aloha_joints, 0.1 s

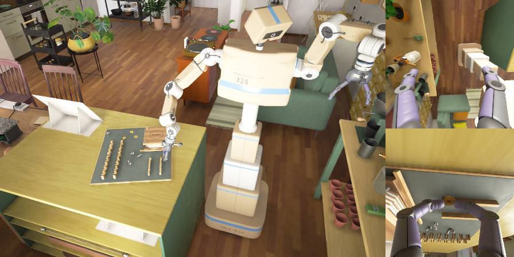R joints 32 44 -51 67 -55 -47 62, 377 -475 39, 13 -29 -95, 92 40 0, 16, tips 0 -18 130, 0 15 130. L joints 157 1 127 77 84 73 -58, 340 424 615, 0 0 -100, 0 -100 0, 126, tips 0 75 146, 0 -74 147. Torso joints 747. Base. Camera 1459 78 1241, -74 -24 -63, -30 95 -1
[2.743, 0.025, 2.211, 1.339, 1.467, 1.266, -1.004, 1.00, 0.000, 0.075, 0.146, 0.000, -0.074, 0.147, 0.555, 0.770, -0.896, 1.172, -0.963, -0.827, 1.089, 0.13, 0.000, -0.018, 0.130, 0.000, 0.015, 0.130, 0.747, 0.000, 0.000, 0.000]

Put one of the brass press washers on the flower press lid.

[2.743, 0.024, 2.209, 1.340, 1.467, 1.265, -1.005, 1.00, 0.000, 0.075, 0.146, 0.000, -0.074, 0.147, 0.581, 0.825, -0.791, 1.330, -1.235, -0.878, 1.271, 0.01, 0.000, -0.014, 0.129, 0.000, 0.010, 0.128, 0.747, 0.000, 0.000, 0.000]
